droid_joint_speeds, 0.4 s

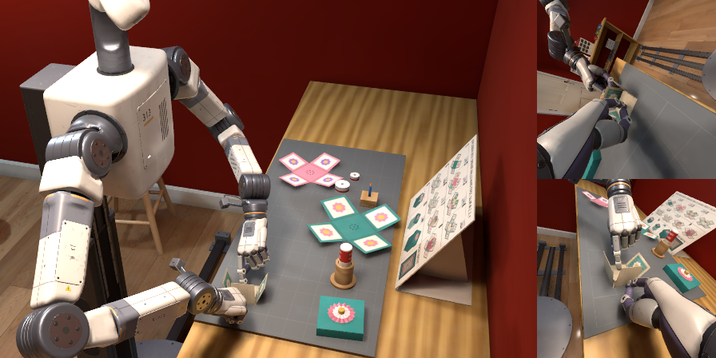R joints 20 59 -68 120 43 -34 14, 318 -129 16, -16 13 -98, 64 77 0, 0, tips 33 78 95, 29 110 122, 6 40 64, -10 38 58, -22 37 54. L joints 14 40 -57 117 45 -46 -53, 361 46 27, 40 -8 -91, 17 99 -1, 0, tips 33 -78 94, 28 -111 121, 5 -40 64, -10 -38 58, -22 -37 55. Torso joints 792. Base. Camera 681 -1124 1123, -21 81 -55, 97 25 1

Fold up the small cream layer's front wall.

[0.00, 0.00, 0.00, 0.00, 0.00, 0.00, 0.00, 1.00, 0.000, 0.000, 0.000, 0.000, 0.000, 0.000, 0.000, 0.000, 0.000, 0.000, 0.000, 0.000, 0.000, 0.000, 0.000, 0.00, 0.00, 0.01, 0.02, -0.01, -0.02, 0.02, 1.00, 0.000, 0.000, 0.000, 0.004, 0.003, 0.000, 0.000, 0.000, 0.000, 0.000, 0.000, 0.000, 0.000, 0.000, 0.000, 0.000, 0.000, 0.000, 0.000]
